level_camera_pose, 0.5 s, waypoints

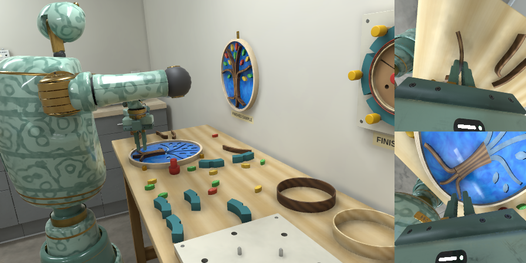R -244 350 1133, 0 100 0, 100 0 0, 14. L -306 362 1404, 1 100 0, 86 -1 52, 8. Base. Camera 416, -2 26 97, 100 8 0
R439588533500600500600500500014 L424591601501600500586499552008 B500500500

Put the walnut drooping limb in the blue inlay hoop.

R468579536500600500594500533055 L440584586501600500590499543000
